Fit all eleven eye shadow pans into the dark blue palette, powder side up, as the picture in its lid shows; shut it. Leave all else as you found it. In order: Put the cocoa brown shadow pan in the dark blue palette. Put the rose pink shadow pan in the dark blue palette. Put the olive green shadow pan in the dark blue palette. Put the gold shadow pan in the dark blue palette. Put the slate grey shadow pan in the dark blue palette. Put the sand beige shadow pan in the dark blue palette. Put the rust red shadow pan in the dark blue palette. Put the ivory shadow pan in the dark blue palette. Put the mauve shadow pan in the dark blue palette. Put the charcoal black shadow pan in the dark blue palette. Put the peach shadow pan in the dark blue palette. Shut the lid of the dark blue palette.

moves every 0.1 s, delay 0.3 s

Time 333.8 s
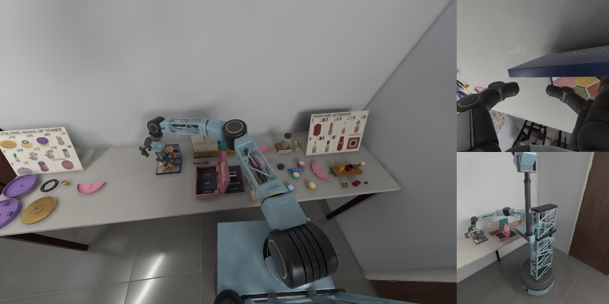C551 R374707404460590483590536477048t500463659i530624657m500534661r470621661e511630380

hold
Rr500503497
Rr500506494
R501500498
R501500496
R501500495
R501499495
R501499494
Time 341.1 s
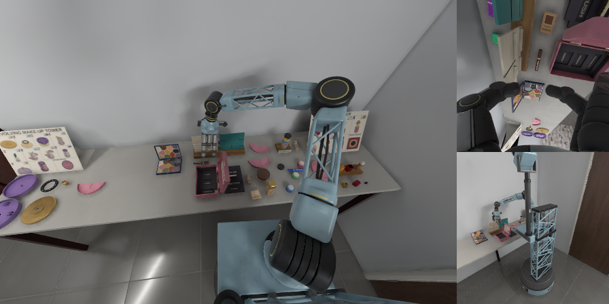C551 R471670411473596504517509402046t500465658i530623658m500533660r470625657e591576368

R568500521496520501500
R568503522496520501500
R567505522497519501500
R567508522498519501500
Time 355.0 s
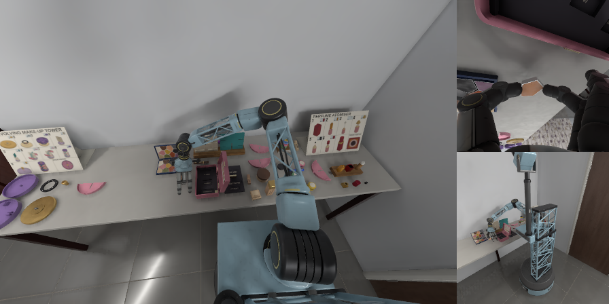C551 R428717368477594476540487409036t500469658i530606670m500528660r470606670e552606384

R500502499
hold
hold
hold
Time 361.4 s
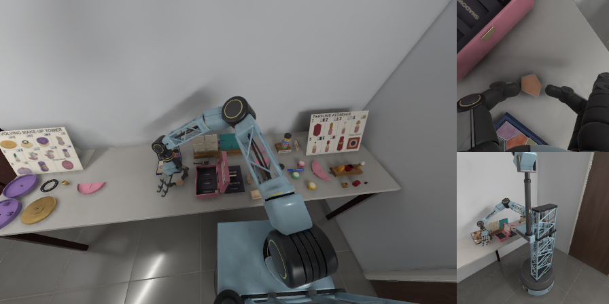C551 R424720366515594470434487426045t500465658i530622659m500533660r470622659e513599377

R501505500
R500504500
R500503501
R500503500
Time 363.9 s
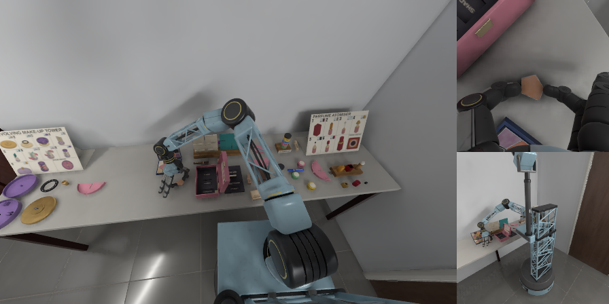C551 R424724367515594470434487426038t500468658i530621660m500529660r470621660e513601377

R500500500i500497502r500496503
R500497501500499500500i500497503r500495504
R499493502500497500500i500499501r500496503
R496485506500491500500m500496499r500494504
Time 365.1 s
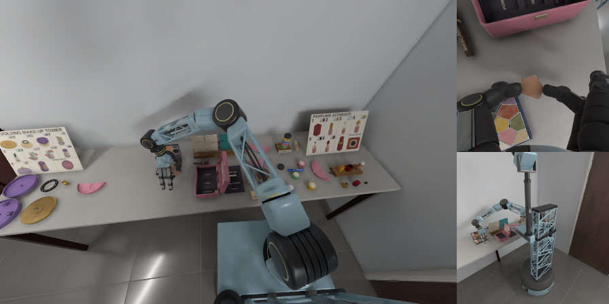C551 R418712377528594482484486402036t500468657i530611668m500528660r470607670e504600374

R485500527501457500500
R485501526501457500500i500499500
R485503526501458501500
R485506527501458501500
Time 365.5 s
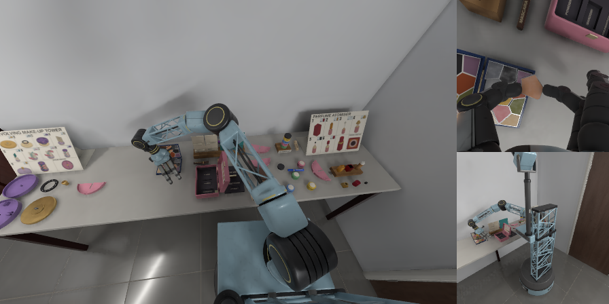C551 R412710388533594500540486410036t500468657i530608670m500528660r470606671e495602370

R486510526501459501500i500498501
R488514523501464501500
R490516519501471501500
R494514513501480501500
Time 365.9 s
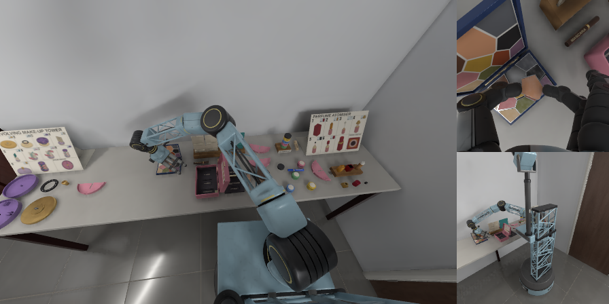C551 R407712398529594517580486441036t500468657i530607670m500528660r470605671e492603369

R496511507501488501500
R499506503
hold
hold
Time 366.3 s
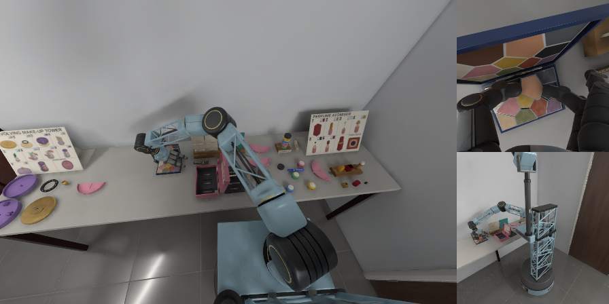C551 R402718407519594528597486480036t500468657i530605671m500528660r470605671e493606370

hold
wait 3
R501500500500500502500
R502500500499502505500
R504500500499503506500
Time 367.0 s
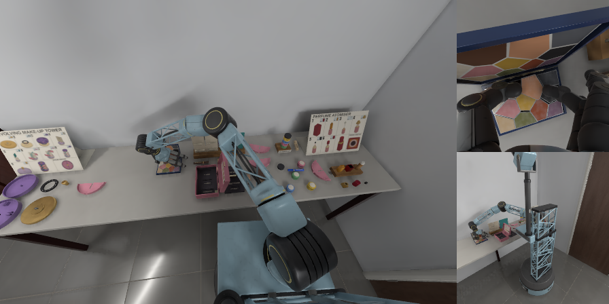C551 R402719407518594529598487483036t500468657i530605671m500528660r470605671e494606370

hold
hold
R499502500
R500504500
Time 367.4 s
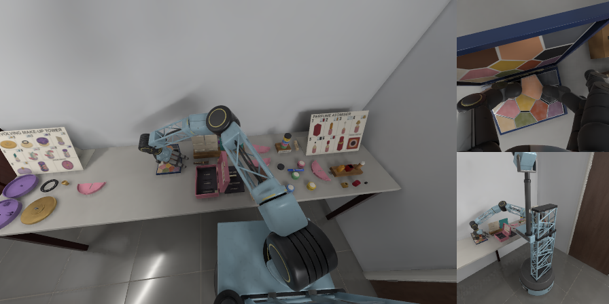C551 R402719407513595527598493480036t500468657i530605671m500528660r470605671e497606372

R501505500
R500504500
R500503500
R500503500
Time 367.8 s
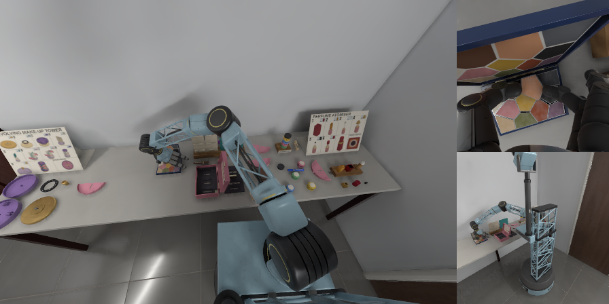C551 R402720407513595527598493480036t500468657i530605671m500528660r470605671e497606372

R500500500
R501499500
hold
hold
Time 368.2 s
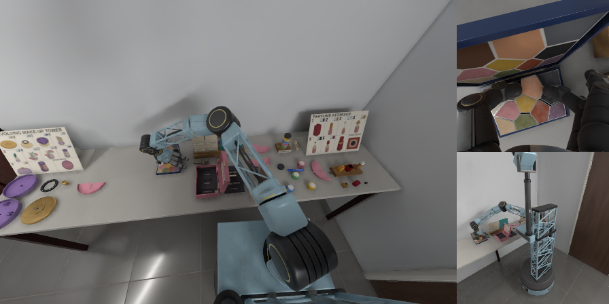C551 R402721407512595527598493480036t500469657i530605671m500528660r470605671e497607372

hold
hold
hold
R500499499
hold
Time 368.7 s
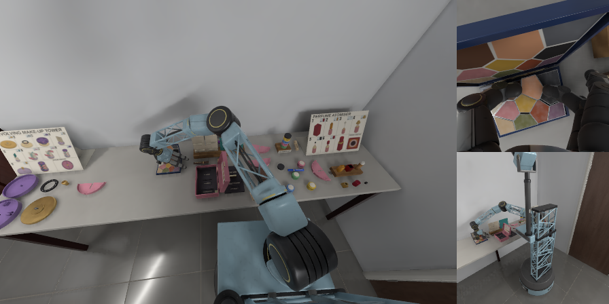C551 R403721407513595527598493480036t500468657i530605671m500528660r470605671e497606372

R501499498
R501499498
R501499498
hold
R501500499
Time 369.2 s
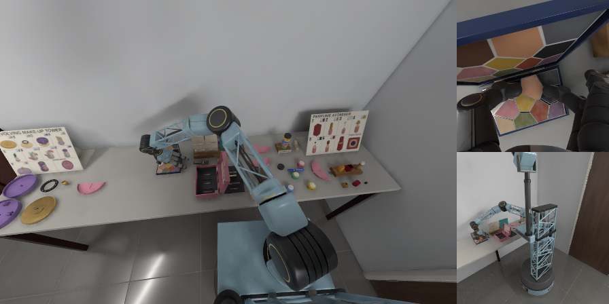C551 R403721407513595527598493480036t500468657i530605671m500528660r470605671e498606372

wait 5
Rt500501500m500497499
Rt500501500m500499500
Rt500499500m500501500
hold
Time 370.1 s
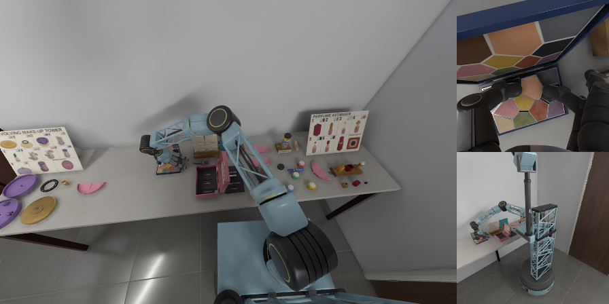C551 R403721406513595527598493480036t500468657i530605671m500528660r470605671e498606372

Rt500498500m500502500
Rt500497500i500505497m500504500r500504497
Rt500497500i500512492m500504500r500512492
Ri500514490r500515490
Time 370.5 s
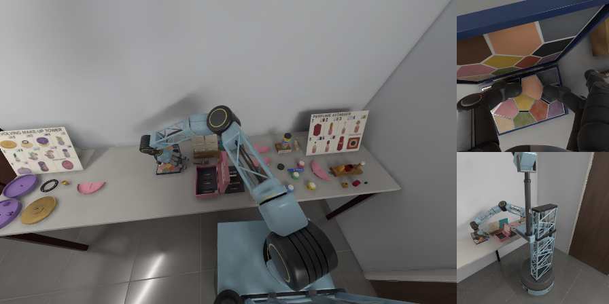C551 R403721406513595527598493480037t500468657i530605671m500529660r470605671e498606372

Ri500512491r500513490
Rt500499501i500508493r500508493
Ri500506496r500505496
Rr500503497
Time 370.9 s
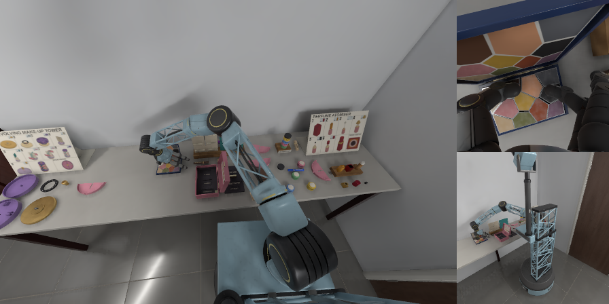C551 R403721406513595527598493480044t500465657i530615665m500532660r470616665e498606372

R500498500
R500494500
R500489500
R500485500i500501500
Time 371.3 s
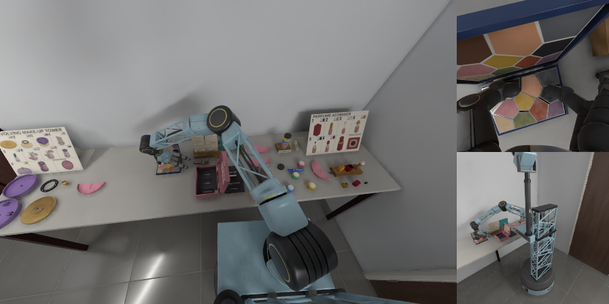C551 R403721406513595527598493480045t500464658i530624658m500533660r470624658e498606372

R500487500r500501500
R500493500
hold
Ri500501499
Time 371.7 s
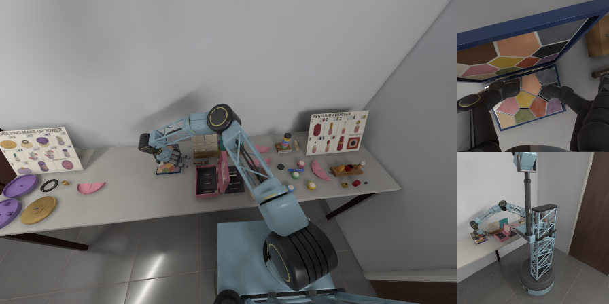C551 R403717406513595527598493480045t500464658i530625657m500533660r470624657e498604372

hold
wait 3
R501492499499501501500
R501484499498501501500
R502469501495503501500
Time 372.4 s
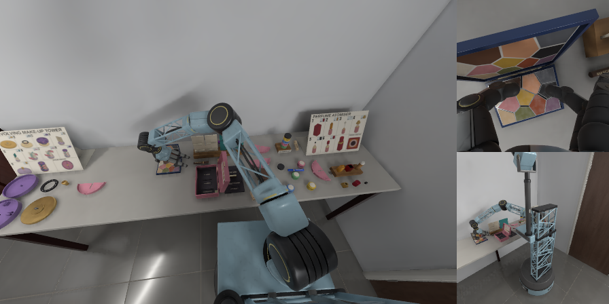C551 R403715406513595527598493480045t500464658i530623658m500533660r470625657e499603372

R502459503493505502500
R501450510491510502500
R502450518489514502500
R499460529488520502500
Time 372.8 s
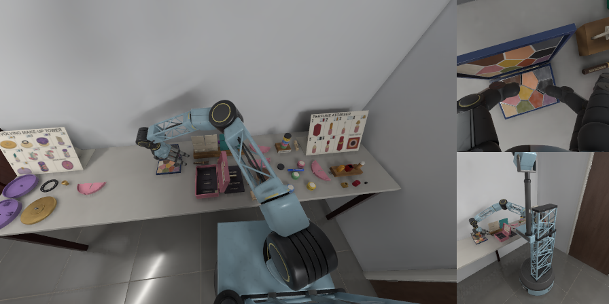C551 R403707406512597523597493478046t500464658i530623658m500533660r470625657e501600372

R498477536488523502500
R498494537489523502500
R498508532492519501500
R499520519495513501500
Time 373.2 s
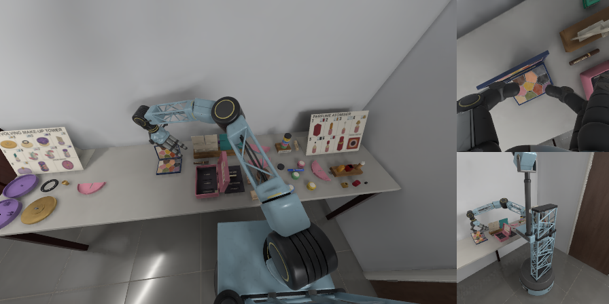C551 R403689414512599506590492458046t500464658i530623658m500533660r470625657e503596373

R500529507498507500500
R501530498
R501526495
R501515496
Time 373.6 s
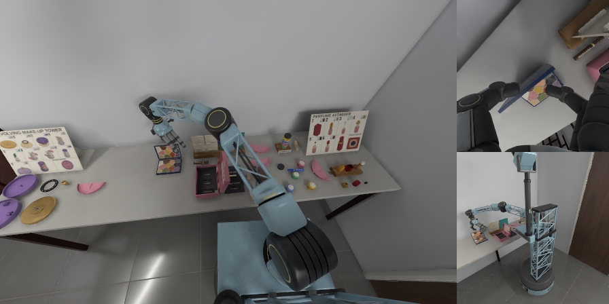C551 R403691424510599493579488440046t500464658i530623658m500533660r470625657e495608371

hold
R500500500500500501500
hold
hold
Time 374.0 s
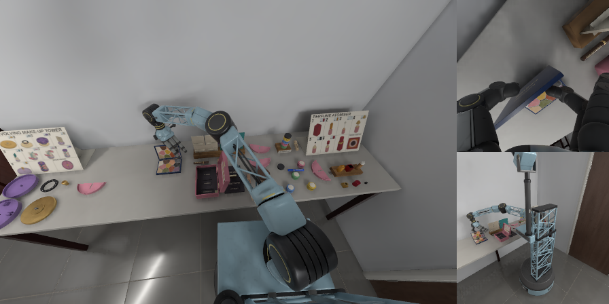C551 R403702423510599493578487438046t500464658i530623658m500533660r470625657e495613372

R501497492
R502494484
R503493483
R503494487
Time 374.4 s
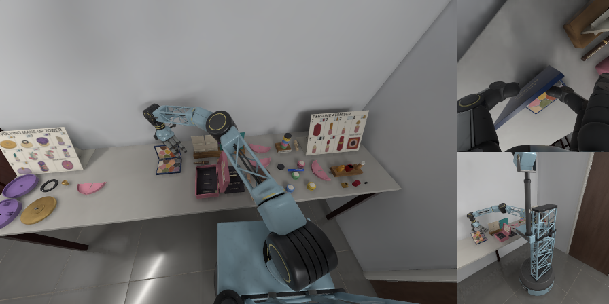C551 R403702423509599492578488438046t500464658i530623658m500533660r470625657e496613372

R502495484
R502494478
R504494472
R504498470
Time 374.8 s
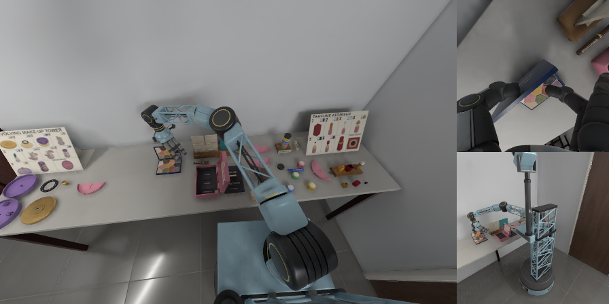C551 R404700416509599493578488438046t500464658i530623658m500533660r470625657e500608374

R504502469
R504505469
R504509470
R503512472
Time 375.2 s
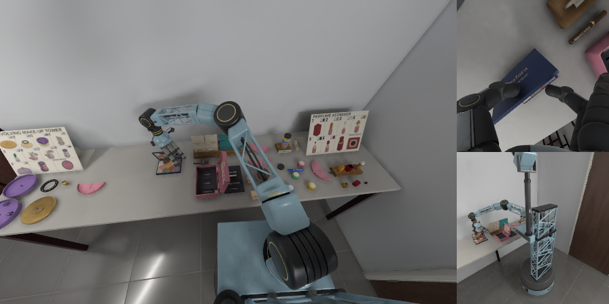C551 R405698405509599493578488438046t500464658i530623658m500533660r470625657e504603375

R503515474
R503517477
R503519481
R502519484
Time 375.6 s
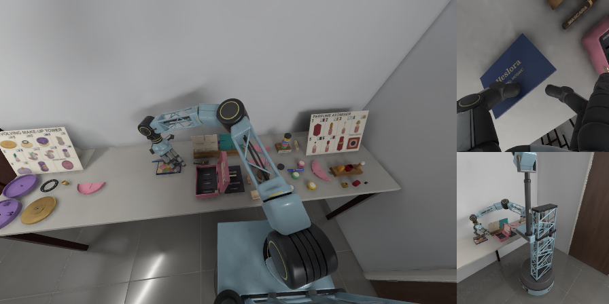C551 R406703394509599493578488438046t500464658i530623658m500533660r470625657e508600375

R502519487e499510502
R502518490e499510502
R502515493e500509502
R501511495
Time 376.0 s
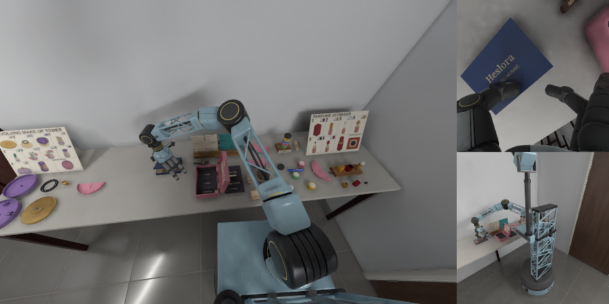C551 R407709387509599493578488438046t500464658i530623658m500533660r470625657e508602376

R500506497
hold
hold
hold
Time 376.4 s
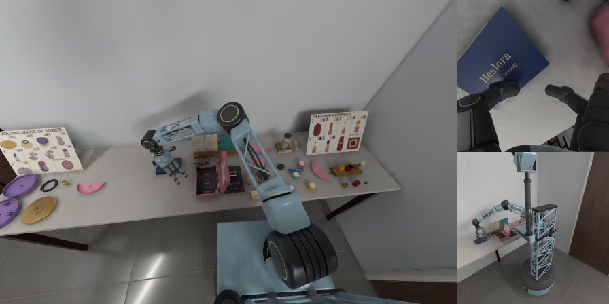C551 R407715383509599492578488438046t500464658i530623658m500533660r470625657e508605377

R500501500
R501503500
R501505499
R501506499
R500506499
R500506499
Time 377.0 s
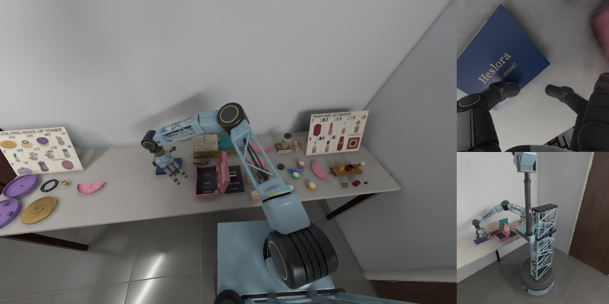C551 R407717383509599492578488438046t500464658i530623658m500533660r470625657e508606377

R500506499
R501508498
R501509498
R502511498
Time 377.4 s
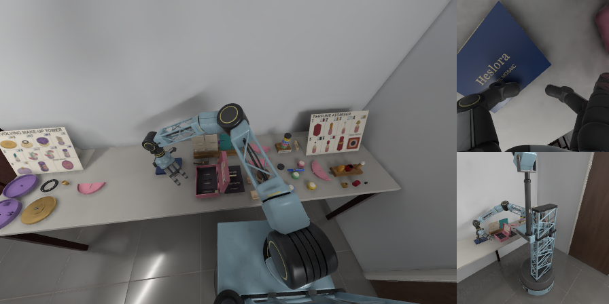C551 R407719383509599493578488438045t500465657i530623658m500533660r470625657e507607377

R501509498t500499502
R502506498
R502504498499500498500t500498504
hold
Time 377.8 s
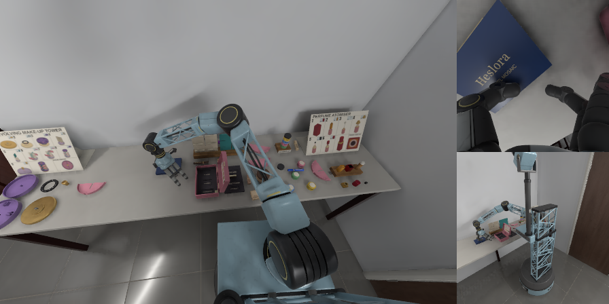C551 R407720383508599493578489438044t500466656i530623658m500533660r470625657e507607377

Rt500498504
hold
hold
R502501497
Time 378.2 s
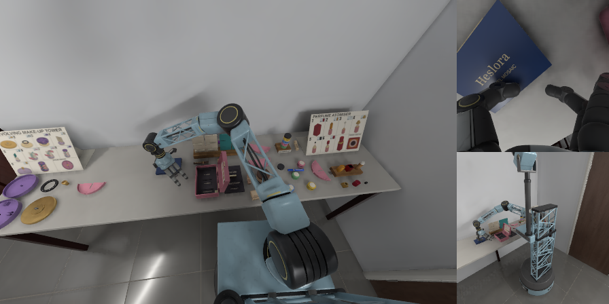C551 R407720383508599494578490438045t500465657i530623658m500533660r470625657e508607377

R504495496499500499500
R510481491500500500500t500498503
R517466486501500501500t500500501
R526449479502500503500t500501499
R532442473503500504500t500502498
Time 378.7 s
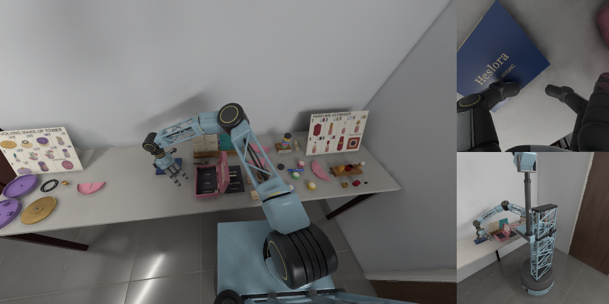C551 R408719382508599493578489438046t500464659i530623658m500533660r470625657e508606377

R534443473503500504500t500501498e545449495
R531450475502500504500
R523465482501500502500t500500499
R515477488501500501500
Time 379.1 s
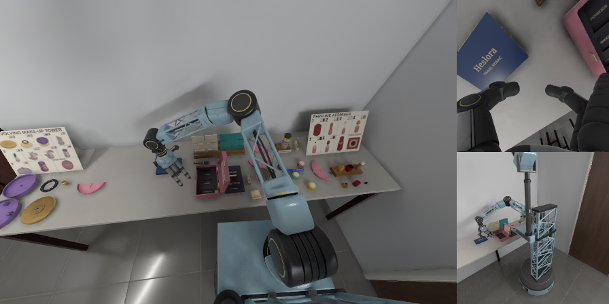C551 R417702375504600497578495438046t500464659i530623658m500533660r470625657e521589376

R506489494
R502496498
hold
R500500500
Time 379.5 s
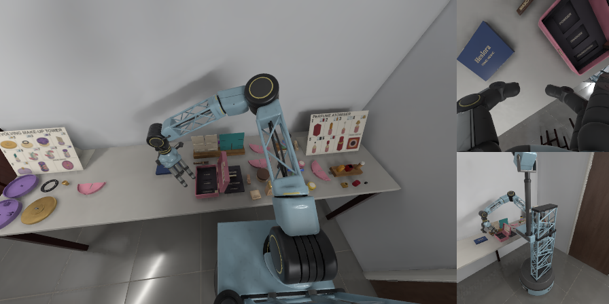C551 R426686367500600501578500438045t500464658i530623658m500533660r470625657e533575374

hold
hold
hold
hold
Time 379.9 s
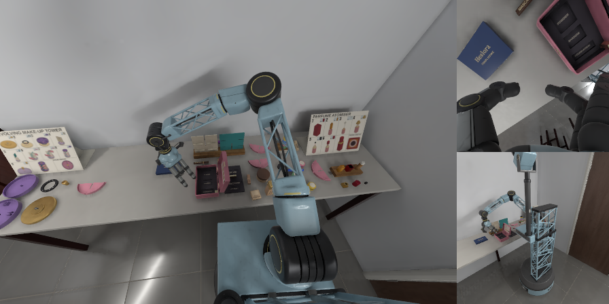C551 R427685366500600500578500438045t500465658i530623658m500533660r470625657e534574373

hold
hold
hold
hold
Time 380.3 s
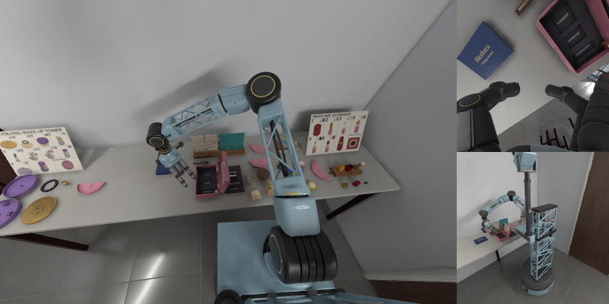C551 R427685366500600500578500438045t500465658i530623658m500533660r470625657e534574373

hold
hold
hold
hold
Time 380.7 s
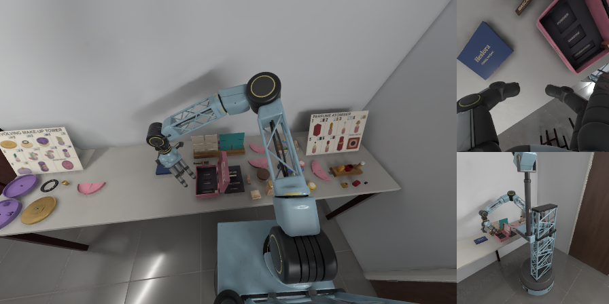C551 R427685366500600500578500438045t500465658i530623658m500533660r470625657e534574373

done
